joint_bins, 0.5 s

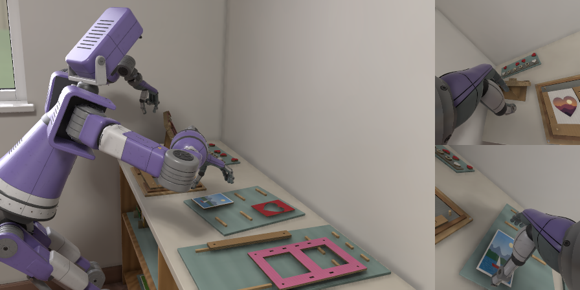R joints 96 51 -77 124 41 -73 66, 502 -109 77, 1 5 -100, 98 18 2, 96, tips 15 -25 115, 21 119 116, 4 120 118, -13 120 114. L joints 105 96 -53 135 76 -86 59, 398 362 253, 0 0 -100, -94 -34 0, 20, tips 15 -22 124, 15 -72 125, 7 -44 74, -10 -40 66. Torso joints 383. Base. Camera -57 -1448 661, 38 88 -29, 92 -39 4

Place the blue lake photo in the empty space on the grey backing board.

128 128 128 127 128 129 127 255 128 128 128 128 128 128 128 128 128 128 128 128 128 126 128 127 127 127 128 54 128 128 128 128 128 128 128 128 128 128 128 128 128 133 127 121
